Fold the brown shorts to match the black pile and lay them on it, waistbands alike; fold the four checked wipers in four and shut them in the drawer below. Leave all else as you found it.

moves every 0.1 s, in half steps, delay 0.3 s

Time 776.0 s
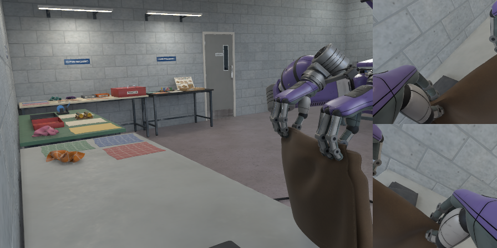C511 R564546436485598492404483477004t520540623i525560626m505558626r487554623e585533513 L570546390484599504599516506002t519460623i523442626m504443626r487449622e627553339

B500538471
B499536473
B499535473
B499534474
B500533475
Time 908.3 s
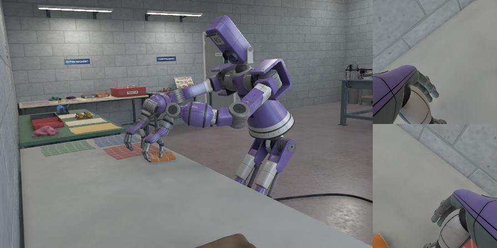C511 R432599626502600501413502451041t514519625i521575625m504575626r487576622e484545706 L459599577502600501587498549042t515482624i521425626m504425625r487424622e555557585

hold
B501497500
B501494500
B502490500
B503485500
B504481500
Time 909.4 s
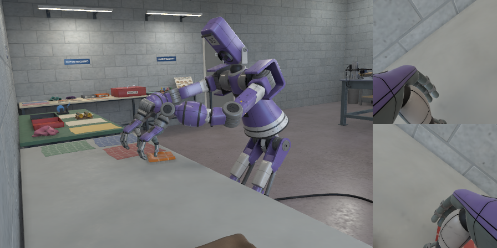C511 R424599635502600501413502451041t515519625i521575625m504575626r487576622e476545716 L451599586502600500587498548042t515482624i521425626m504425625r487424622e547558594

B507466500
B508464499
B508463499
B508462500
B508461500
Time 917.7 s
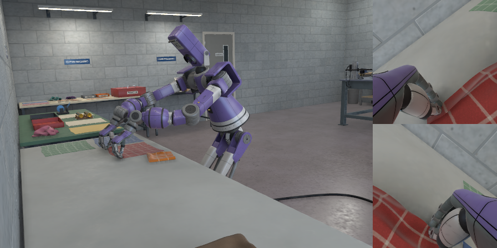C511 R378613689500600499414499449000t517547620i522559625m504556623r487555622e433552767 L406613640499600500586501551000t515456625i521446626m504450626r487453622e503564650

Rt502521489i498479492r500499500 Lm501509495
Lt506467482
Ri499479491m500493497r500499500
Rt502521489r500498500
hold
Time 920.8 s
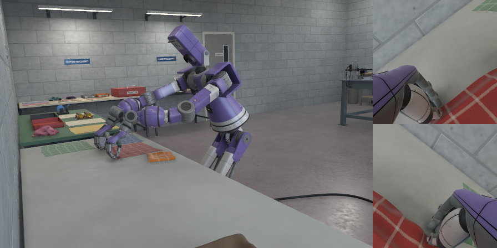C511 R372612686500600500414500449013t515532625i521559625m504560625r488560622e434550760 L401612637500600500586500551006t515463624i521443625m504443625r487442622e497560653

R500492500498500504500t500500499i500502500m500503500r500503500 L502494501499500502500t500503500i500497500m500497500r500497500
R501494503t500495500i500507500m500506500r500507500 L502494501498500504500t500508500i500493500m500493500r500492500
R503496504499500502500t500499500i500502500m500502500r500502500 L502494501498500504500t500503500i500497500m500497500r500497500
R502496501499500502500t500493500i500507500m500506500r500506500 L502496501t500508500i500493500m500492500r500493500
Rt500493500i500507500m500507500r500506500 L502498501499500502500t500508500i500492500m500492500r500493500
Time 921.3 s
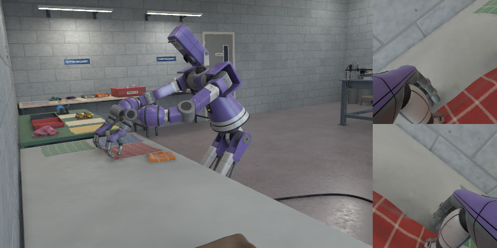C511 R372610686498600499414498449025t515527624i521567626m504567625r487568622e434550762 L401610637499600499586502551021t515471624i521435625m504435625r487434622e498561652

R500498500
Ri500502500
R500500500
hold
hold
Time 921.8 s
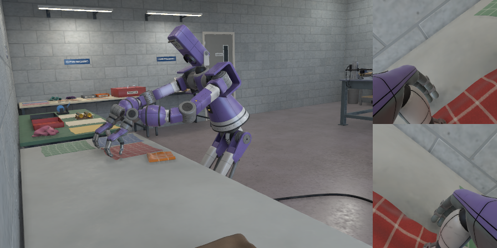C511 R372609686497600499414497449042t515519625i521575626m504575625r487575622e433550763 L401609637497600498586503551041t514481624i521425625m504425625r487425622e499561651

R499506497 L499504502
R497510496498498499500 L497510501501500498500
R497512496 L497512501
R496510498 L496510503
R497510496500498500500 L496512503500498500500
R497510496 L497510501
hold
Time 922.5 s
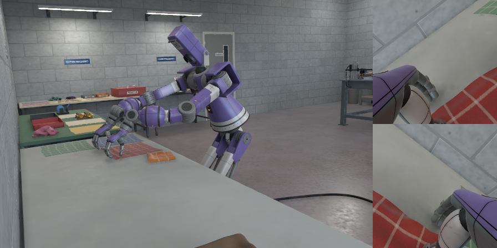C511 R372611685498600498414497448042t515519625i521575626m504576625r487575622e434551761 L400611638498600499586502551041t514481624i521425625m504425625r487425622e498561653

L499502502
hold
hold
hold
R500504500501500498500 L500502500
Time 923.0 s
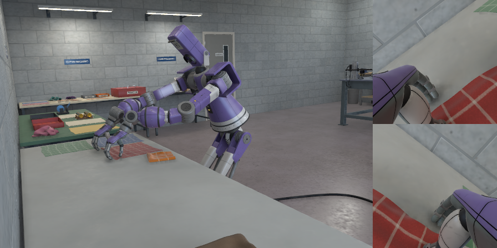C511 R371613685498600498415497448042t515518625i521575626m504576625r487575622e435551760 L400613638498600499585502552041t514481624i521425625m504425625r487425622e497561654

R500506500 L500506500
R500508500 L500508500
L501510498501500498500t501500500
R500508500
hold
Rt501499500
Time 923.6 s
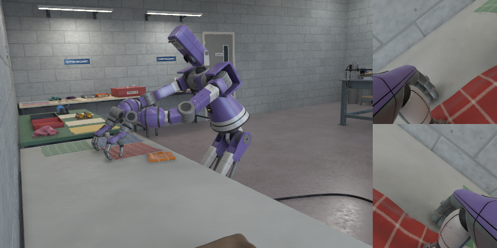C511 R371613685498600498415498448041t515519624i521575626m504576625r487575622e435551759 L400613638498600499585502552041t514481624i521425625m504425625r487425622e497561654

Lt501501501
hold
R500508500
Rt501502500i500498500m500497500r500498500 Lt501498500i500502500m500502500r500502500
R502510501499500502500t501505499i500496499m500498499r500494500 L502510501499500502500t501496499m500501500r500505500
R504510502498500504500t500502500i500497500m500498500r500497500 L504510502t501488498i500506500m500503500
R504510502t501504500i500497500m500499500r500495500 L506508501496498503500t501497500i500503500m500503500r500502500
R504508502499500502500t501512498i500493499m500496499 L504508500t501495500i500503500m500502500r500502500
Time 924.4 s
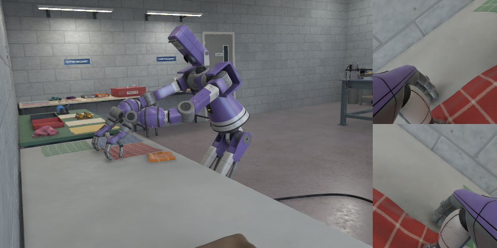C511 R371613685499600498415498448040t515519624i521574626m504574625r487574622e435551760 L400613638499600499585502552040t514481624i521426625m504426625r487426622e497561654

R505510503501500503500t501503501i500497500m500495500r500498500 L504508500498500504500t502485497i500509498m500505499r500504500
R504508505500500504500t500502501i500497500r500498500 L506508501t500500501i500504500m500504500
R504508502498500504500t500500502m500496501 L506508501499500502500t500502502i500502501m500504501
R504510502t501505499i500495499m500498499r500495500 L504506502499500502500t499504502i500501501m500503501r500503500
R504510505499500502500t502519494i500487497m500494498r500494500 L505510503499500502500t500504501i500500501m499500500r500504500
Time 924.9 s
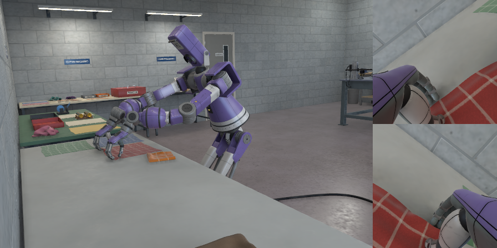C511 R373613686496600498415496448025t515528623i521567625m504569625r487568622e434552763 L401613639496600498585505552019t516467622i521435624m504431624r487432622e500564653

R504510505t504530487i499481493m500490496 L506510501497500501500t501489497i500508498m500505499r500505500
R504506502498500504500t503525489i499484494r500497500 L506510501497498501500t503477491i499515495m500508497r500504500
R504504502i499486495m500494498r500497500 L506510501t503472488i499518493m501510496
R504506502499500502500m500495499r500497500 L506508501499500502500i500513494m500508497r500503500
R504508505499500502500t503517492i500483494m500494499r500497500 L506508501499500502500i500515495m500505499
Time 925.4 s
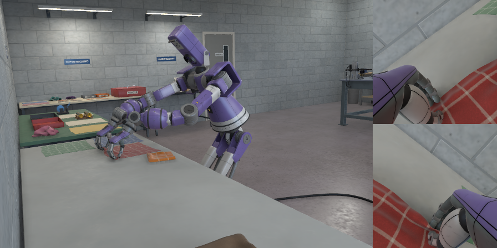C511 R374614686494600497415493448000t516544619i520558623m504560622r487562622e434553765 L402613639494600496585507552008t516461622i521439624m504436625r487438622e502565652

R504508505499500502500t503518491i500482493m501493498r500497500 L506508501499500502500t503481490i499516494m500504499r500503500
R505508503499500502500t503519491m501493498r500497500 L506510501499500502500t503481490m500505499r500503500
R507510504i500481493m501493498 L506510501t503480490i498517493
R507510504502500501500m500492497r500498500 L506510501498500499500t504480490m501506498r500502500
R504510502502500501500t503520490i499480492r500498500 Li500518493
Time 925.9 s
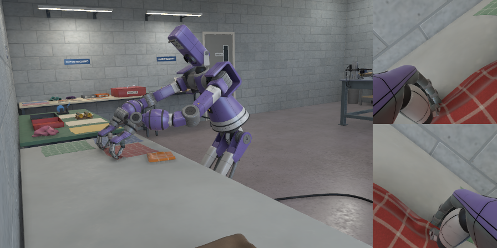C511 R375614687491599495415490448000t516546619i520559624m504559623r487557622e434554768 L403614640491599495585510552000t515454620i521442624m504443623r487442622e504567651

R502510501i497480492m500492497r500498500 Lt505480489i501519493r500502500
Rt503520490 Lm500506498
Ri497479491m501492497r500499500 L503512499t504479489
Rr500498500 Lm500507498
Rt502521489m501492497 Li496517493r500501500
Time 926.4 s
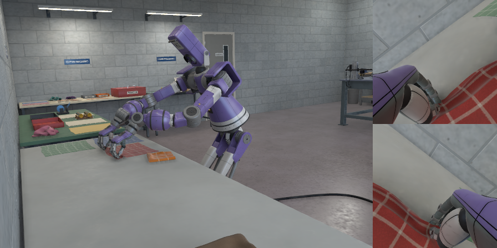C511 R375614687490599494416488448000t516547620i523558625m504557624r487554622e434555769 L404614640490599494585511552000t515453620i523443624m505444623r487445622e505567651

Lt504479489
Li497518492m500507497r500502500
Rt502521489m500491496r500499500 Lt506478489i500519492
Lm501508497
L503512499501498498500
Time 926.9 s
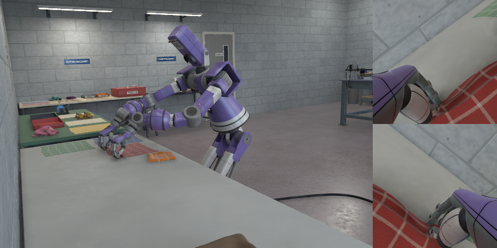C511 R375613687490599494415488448000t517548620i527557625m504556624r487552622e434555769 L404614641490599494585512552000t513453620i519443625m504444624r487447622e505567651

Ri493479492 Lt504478488i493515493m501509496r500501500
Ri493479491
Rr500499500 L501512498
Rt505522488i499477490m502491496 Li496517492
Lt506479488
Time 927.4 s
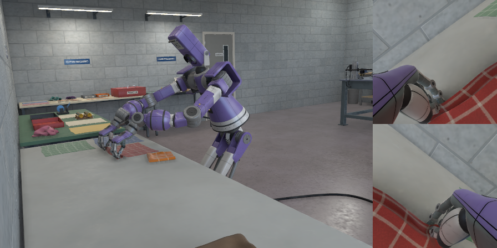C511 R376613687490599494416488448000t515549620i522557626m503555624r487551622e434555769 L404614641490599494584512552000t514451620i525447624m504444624r487448622e505568651

R498506504 L504506497
R500500504500500500500i499476490 L504500497498500499500
R500490504498500504500r500499500 L504488497496500503500
R503478504497500505500 L506478501497498505500
R504472505495500504500t504523487m501490495 L507472504497498505500m501510496
R506472506494500506500i499475489 L509472505496500507500
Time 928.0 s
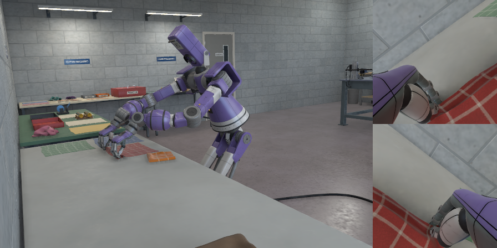C511 R376613687490599494416488448000t515549621i521558626m504555625r487550622e434555771 L404613640490599493585512552000t513451620i522446624m504444624r487449622e506568650

R511474506495500509500 L511474506495500509500
R512476507495500509500 L512476507492500510500t506478488r500501500
R513476509492500510500r500499500 L516478509492500510500i497518492
R517478511492500510500 L518478512494500511500
R518480512494500511500 L520480513494500511500
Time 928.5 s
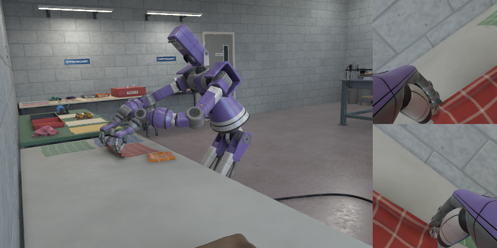C511 R377606688483598490417480448000t515548621i521557627m504554625r487549622e433554777 L406606642483598489583520552000t513451620i522446624m504444625r487449622e510569647

R523480512494500511500 L523480512494500511500t506477487m501511495
R526482514494500511500e502502533 L525482513494500511500
R527484517492500510500e504502534 L525484516492500510500
R527486517492500510500e505506532 L527486517492500510500r500501500
R526486514494500511500 L525488516495500509500e525506491
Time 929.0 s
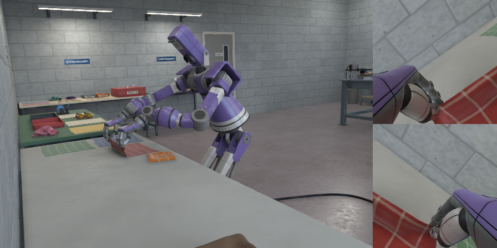C511 R382599691473595483419469450000t515548621i521557627m504554625r487548622e434556786 L411599645473595483580532550000t514451621i524447625m504444625r487450622e518573645

R523492512496500507500 L522492514496500507500
R518494510497500505500 L516492509497500505500
R511498506 L509498505
R504500502 L504500502
hold
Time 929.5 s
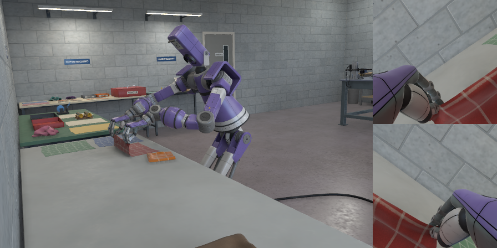C511 R389596695465591478422459452000t515548621i521557627m504554625r487548622e435557793 L418596648465591478577541548000t514451621i524447625m505444625r487451622e524575643

hold
hold
R504502502498500504500 L505500503495500504500
R510502508493500508500 L510502508493500508500
R517502511492500511500 L517502511493500512500
R519502515491500516500 L522502514491500516500
